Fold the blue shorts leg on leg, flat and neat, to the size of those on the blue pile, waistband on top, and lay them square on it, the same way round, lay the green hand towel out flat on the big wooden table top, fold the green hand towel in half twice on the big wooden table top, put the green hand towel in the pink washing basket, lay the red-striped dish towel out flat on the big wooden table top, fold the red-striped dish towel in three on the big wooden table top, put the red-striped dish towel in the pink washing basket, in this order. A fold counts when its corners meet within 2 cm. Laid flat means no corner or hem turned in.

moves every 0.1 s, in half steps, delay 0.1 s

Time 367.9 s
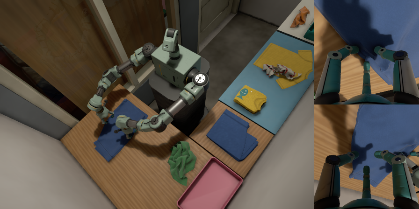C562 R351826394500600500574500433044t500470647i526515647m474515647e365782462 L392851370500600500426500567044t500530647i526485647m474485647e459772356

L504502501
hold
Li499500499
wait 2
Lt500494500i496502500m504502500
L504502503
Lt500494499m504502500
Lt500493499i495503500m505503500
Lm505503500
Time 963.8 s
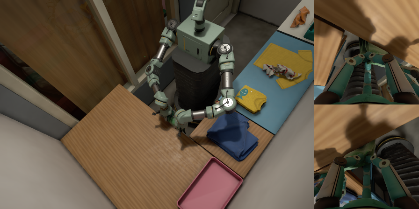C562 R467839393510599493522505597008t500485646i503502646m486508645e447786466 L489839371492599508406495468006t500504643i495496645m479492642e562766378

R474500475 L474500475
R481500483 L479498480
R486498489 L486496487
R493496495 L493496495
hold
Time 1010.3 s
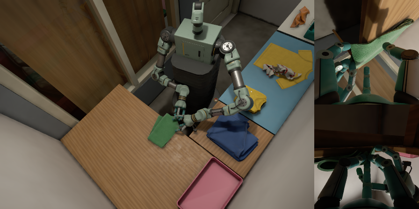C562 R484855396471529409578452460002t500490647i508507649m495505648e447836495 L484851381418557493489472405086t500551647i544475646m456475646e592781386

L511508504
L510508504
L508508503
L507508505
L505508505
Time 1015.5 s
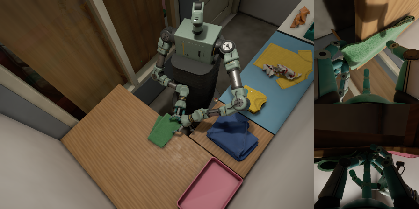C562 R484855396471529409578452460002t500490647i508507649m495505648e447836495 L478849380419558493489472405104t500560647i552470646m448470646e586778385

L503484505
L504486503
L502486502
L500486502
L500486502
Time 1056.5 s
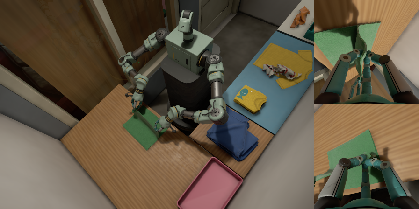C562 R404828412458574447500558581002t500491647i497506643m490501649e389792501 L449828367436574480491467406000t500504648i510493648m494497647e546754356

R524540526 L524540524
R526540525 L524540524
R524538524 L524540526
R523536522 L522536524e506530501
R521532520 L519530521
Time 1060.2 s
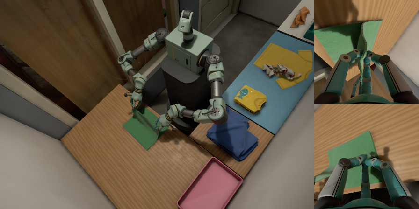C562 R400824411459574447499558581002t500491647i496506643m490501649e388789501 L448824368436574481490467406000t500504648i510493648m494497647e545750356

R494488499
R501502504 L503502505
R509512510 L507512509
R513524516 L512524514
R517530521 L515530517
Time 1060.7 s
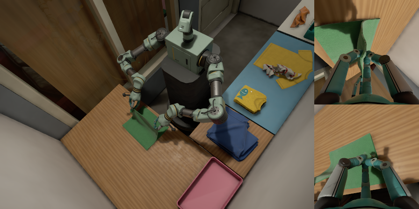C562 R400823411459574447499558581002t500491647i496506643m490501649e388789502 L447823368436574480490467406000t500504648i510493648m494497647e545751356

R519536521 L517534519
R521536522 L517536519
R519534521 L517534517
R517532519 L515532517
R517530519 L513528516
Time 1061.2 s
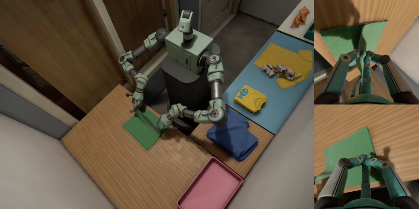C562 R403831415459574447499558581002t500491647i496506643m490501649e389795505 L451831372436574480490467406000t500504648i510493648m494497647e546758356

R517528517 L513528516
R517528517 L514528514
R515526517 L514528514
R517526517 L514526514
R515526517 L514526514
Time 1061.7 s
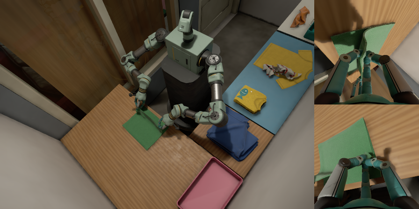C562 R406838418459574447499558581002t500491647i497506643m490501649e391798507 L453837374436574480490467406000t500504648i510493648m494497647e547763356

R515524517 L514524513
R514522514 L512522512e498514502
R512516512 L509516510e498512502
R509512510 L507512507e498510502
Le500510502
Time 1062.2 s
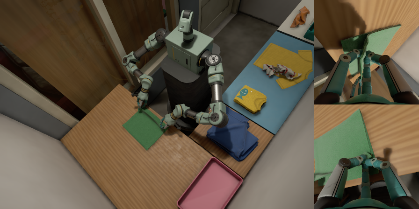C562 R410844421459574447499558581002t500491647i497506643m490501649e393802510 L456843377436574481490467406000t500504648i510493648m494497647e548768357

R504500503
hold
L502498502
hold
R502498502
R501500504 L503502505
R503504509 L505506505
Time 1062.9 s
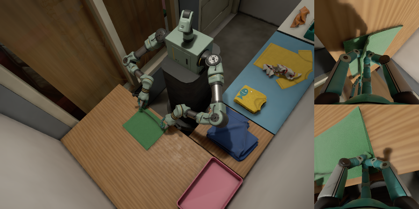C562 R410844422459574447499558581002t500491647i497506643m490501649e393802510 L456844377436574480490467406000t500504648i510493648m494497647e548769357

R504508511 L505508505
R506510511 L505508505498502500500
R505508509 L505508505
R505508509 L507508507
R505508509 L507508507
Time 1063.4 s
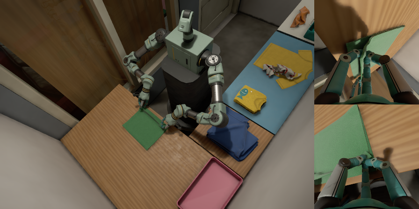C562 R411846423459574447499558581002t500491647i497506643m490501649e393803511 L457846378436574481489466406000t500504648i510492648m494497647e548771357

R504510511 L507508507
R504508511 L507508505
R504508511 L505508505
hold
hold
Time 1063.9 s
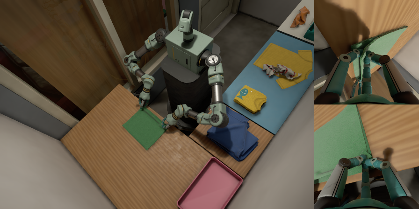C562 R412849425460574447499558581002t500491647i496506643m490501649e394805513 L458849379436574481489466407000t500504648i510492648m494497647e549773358

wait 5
R500498500
hold
hold
hold
R500494502t500528481i478482477m538482467 L502496500t500471478i464522468m533518469
R500492500t500518488i487488487m527488479 L500494500502498502500t500482486i474517479m523512480
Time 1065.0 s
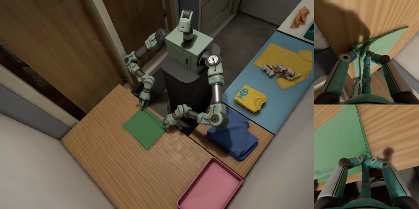C562 R412849425459574447499558581002t500491647i496506643m490501649e394805513 L458849379436574481489466407000t500504648i510492648m494497647e549773358

R498490500t500501496i506500499m506500493 L500492500t500505497i494505493m503501494
Rt500489499i519507503m492508497 L500492500t500518501i507498498m489493499
R500492500t500487500i521508504m491510498 L500490502t500516500i509496499m488491501
R500492500t500488501i522507505m491510499 L498490502t500516500i510495500m487490502
R500490500t500495501i511500502m495505501 L498490502t500505499i506497500m493495501
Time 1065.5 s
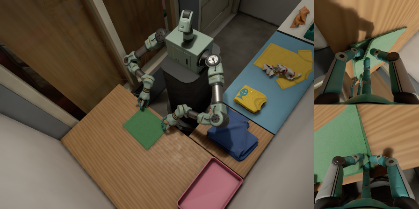C562 R411848425459574447499558581025t500478646i515513646m483510646e394804513 L458848379436574481490467406025t500522647i517490646m483490646e549773358

Rt500500501i504498501 L500492502t500500499i501499500m498499500
R503492505t500502500i499497500m500499501 L506492503t500498500m501500500
R509494510 L509494506t500498500
R512494514 L515494509
R515496519 L518496511
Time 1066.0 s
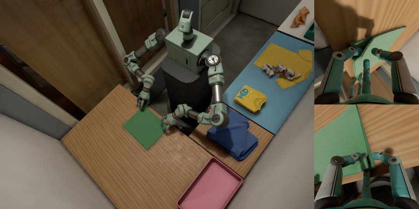C562 R412847425459574447499558581027t500479646i519511647m481511647e393804513 L458847379435574481490467406028t500522646i519489646m481489646e550772358

R514496523 L524496512
R516496525 L526496513
R516494525502500498500 L526494513500500498500
R516492523505500497500 L526492515501500494500
R517488521507500495500 L524490514502500490500e497478495
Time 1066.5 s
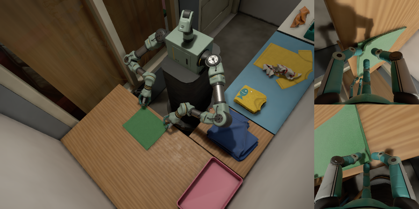C562 R415846430460575447499557582027t500479646i518511647m481511647e394805515 L464846381436575481490467406027t500521646i519489646m481489646e554772358

R515486519512500492500 L520486512504500487500e487464494
R511480516514500490500 L517480509505500483500
R506474511516500487500 L511472506506500479500
R505466507519500485500 L507466505506500477500
R502460502523500484500 L502460502508500475500
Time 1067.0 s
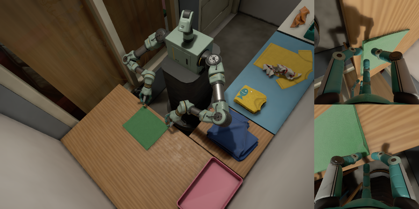C562 R417842434467583455504548587027t500479646i519511647m481510647e391801512 L468842383446583484486472405027t500521646i519489646m481489646e550762356

R498456498523500484500e480450460 L496456499509500473500
R495456493523500484500e482450462 L492456499509500473500
R497468495516500489500 L494468499505500481500
L496482501
hold
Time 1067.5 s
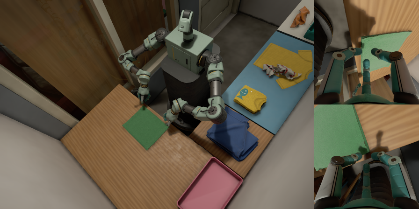C562 R417835433475591468508535593027t500479646i519511647m481510647e388791506 L467835383460591488482480404027t500521646i519489646m481489646e542748357

R502496500
R502496500
Lt500505500i504498500m496498500
L500498502500502498500t500513500i512493500m489494500
L498496502t500521500i518489500m482490500
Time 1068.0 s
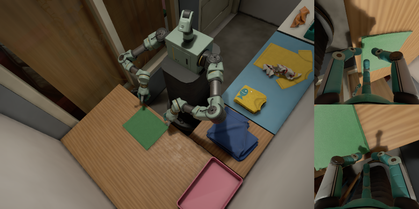C562 R417835433475591468508535593027t500479646i519511647m481510647e388791505 L467835383461591488482480404035t500526646i522487646m478487647e542748357

L494494501499504496500t500525500i523487500m477487500
L490494500499506496500t500527500i524486500m476486500
L486494500499508494500t500526500i525486500m475486500
L484492499499508494500t500521500i522488500m478488500
L482492499499508494500t500513500
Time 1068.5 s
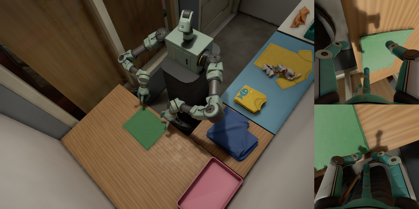C562 R417835433475591468508535593027t500479646i519511647m481510647e388791505 L464834382464593489477480405114t500565647i556468647m444468647e538745358

L482492501499508494500t500508500m493496499
L482494501499508492500
L482494501497510491500
L482494501497510491500
L482496501499510494500
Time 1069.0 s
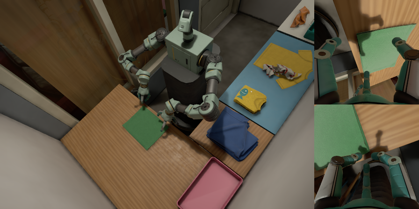C562 R417835433475591468508535593027t500479646i519511647m481510647e388791505 L460834382469594491469481407130t500573647i563464647m437464647e532742359

L480496501499508494500
L480496501499508494500
L480494501499508492500
L480496501499508492500
L477496502499508492500
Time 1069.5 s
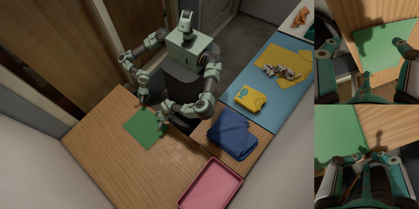C562 R417835433475591468508535593027t500479646i519511647m481510647e388791505 L455833382473596492462482409130t500573647i563464647m437464647e525740361

L477498502499508494500
L477498502499508494500
L477498502499508494500
L475498504501508494500
L473498504501508494500
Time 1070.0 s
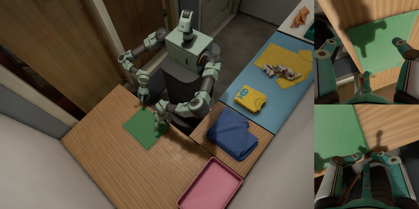C562 R417835433475591468508535593027t500479646i519511647m481510647e388791505 L450833382478597493456484412130t500573647i563464647m437464647e519739364

L473500506501508494500
L471500503499508492500
L471500505499508492500
L471500505501508494500
L471500505501508494500
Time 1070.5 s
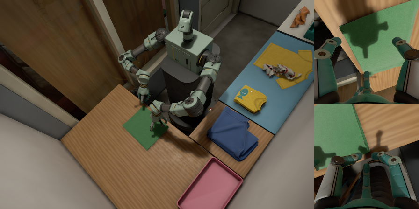C562 R417835433475591468508535593027t500479646i519511647m481510647e388791505 L444834383483598495450487414130t500573647i563464647m437464647e513740366

L471502505501508494500
L471502505501508494500
L470502507501508494500
L473502506501508494500
L473502506499508494500
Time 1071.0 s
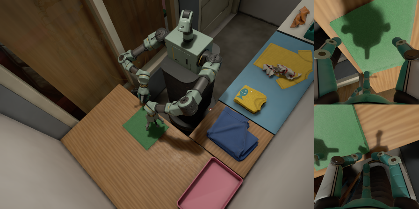C562 R417835433475591468508535593027t500479646i519511647m481510647e388791505 L437835384488599497444491418130t500573647i563464647m437464647e504743370

L473502504499508494500
L473502506499508494500e461512524
L477504506501508494500
L477504506501508494500
L477506504501506494500
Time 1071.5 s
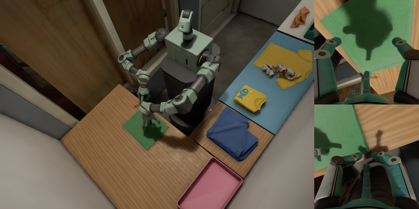C562 R417835433475591468508535593027t500479646i519511647m481510647e388791505 L431836385493600498438494421130t500573647i563464647m437464647e497746374

L477508506501506494500
L477512506501506496500
L477516506501506496500
L477518504501506496500
L479520505501506496500
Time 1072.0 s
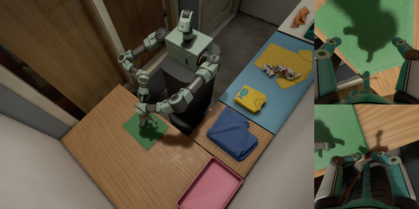C562 R417835433475591468508535593027t500479646i519511647m481510647e388791505 L425839386497600499435497424130t500573647i563464647m437464647e491751379

L483522503501506496500
L489522504501506496500
L495522503
L500522502500504498500
L502522500
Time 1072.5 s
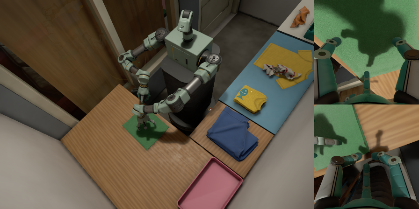C562 R417835433475591468508535593027t500479646i519511647m481510647e388791505 L422845387500600500432500427130t500573647i563464647m437464647e487757382

L502520500
L502516500
L502512500
hold
hold
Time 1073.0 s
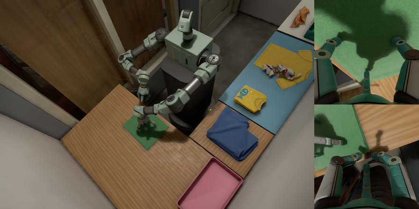C562 R417835433475591468508535593027t500479646i519511647m481510647e388791505 L422849387500600500431500427130t500573647i563464647m437464647e486760383

L504498501
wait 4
L506496499
hold
hold
hold
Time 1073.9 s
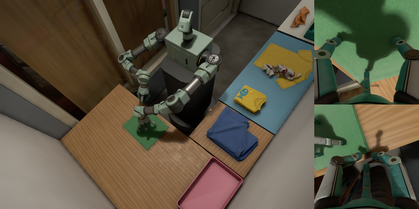C562 R417835433475591468508535593027t500479646i519511647m481510647e388791506 L423849386500600500431500427130t500573647i563464647m437464647e487760383

hold
L504498501
L504500501
L504502501
L502502500
L502504500
L502504500
L504504501
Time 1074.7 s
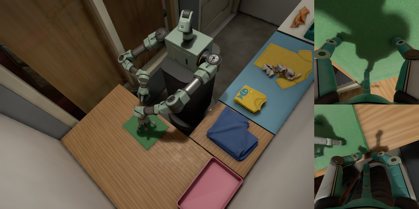C562 R417835433475591468508535593027t500479646i519511647m481510647e388791506 L423850386500600500431500427130t500573647i563464647m437464647e487761383

L502504500
hold
L502504500
L504504501
L504506501
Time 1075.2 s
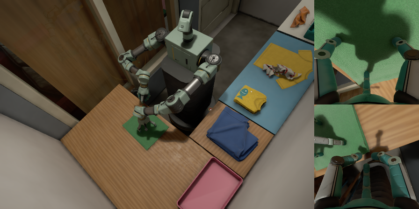C562 R417835433475591468508535593027t500479646i519511647m481510647e388791505 L422851386500600500431500427130t500573647i564464647m437463646e486762383

hold
L502506500502500500500i500499500
hold
Li499500500
L504498501500500500500
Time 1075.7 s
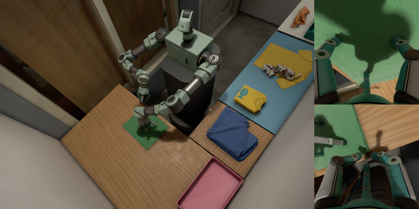C562 R417835433475591468508535593027t500479646i519511647m481510647e388791506 L422851386500600500432500427131t500573647i564463647m437463646e486763383

Lm500501501
L504498501i499500500
hold
Lt500500499
hold
L504502503
L504504503
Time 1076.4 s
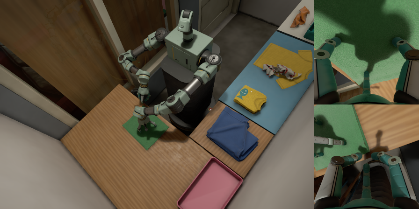C562 R417835433475591468508535593027t500479646i519511647m481510647e388791505 L422851386500600500431500427130t500573646i564463646m437463647e487762383

L504506503
Lt500500501m499501500
L504506503500498502500
L503506505500494500500
L501506504500488500500m499501499
L501506504500486500500i498500501
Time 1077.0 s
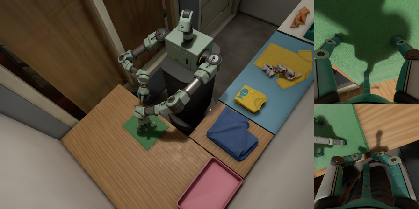C562 R417835433475591468508535593027t500479646i519511647m481510647e388791505 L422851386500600500433500426131t500574647i564464646m437463647e486763383

L502506502500484500500
L502506502500482500500i497500501
L501506504500480500500
L501506504500480500500
L501508504500480500500i496499501
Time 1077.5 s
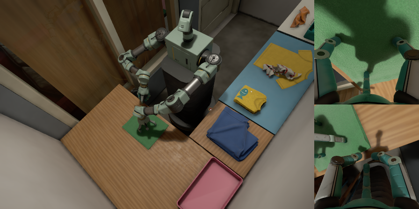C562 R417835433475591468508535593027t500479646i519511647m481510647e388791506 L422851387500600500442500419131t500574646i564464646m437463646e486762384

L501508504500478500500t500499500
L501506504502476500500
L501506504502476500500t500498501m499502501
L499506504502474500500
L499506504500474500500i496499501
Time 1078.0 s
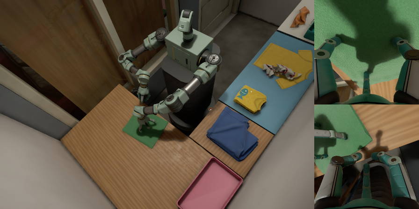C562 R417835433475591468508535593027t500479646i519511647m481510647e388791505 L421851387500600500454500411131t500574647i564464646m436463646e485762385

L499508504500474500500
L499508504500474500500
L499508504502472500500m500503500
L501506504502472500500m500503501
L501508504500472500500
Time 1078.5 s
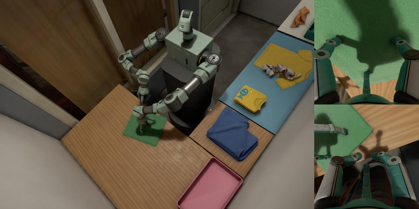C562 R417835433475591468508535593027t500479646i519511647m481510647e388791505 L420851388500600500471500404130t500573647i563464646m436463646e484762386

L499508504500472500500
L499508504500470500500t500498500
L500506502502470500500
L500506502502474500500m500502500
Lt500499500
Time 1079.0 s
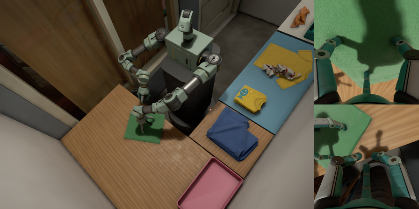C562 R417835433475591468508535593027t500479646i519511647m481510647e388791505 L419851388500600500491500400130t500572647i563464647m436464647e483762387

L504508503500492500500i497499501
Lm500502500
hold
Lt500501500
L504506503500492500500
L504508503500480498500
